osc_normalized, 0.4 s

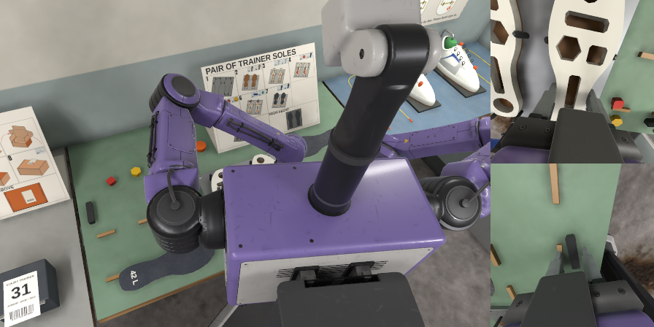R 351 -310 28, 1 0 -100, -88 -47 -1, 36. L 343 -29 51, 0 0 -100, 30 -95 0, 56. Base. Camera -231 190 968, 60 -10 -79, -10 -99 5

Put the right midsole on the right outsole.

[0.001, 0.001, -0.012, 0.000, 0.000, 0.000, 0.23, 0.002, -0.002, -0.059, -0.005, -0.008, 0.001, 0.01, 0.000, 0.000, 0.000]
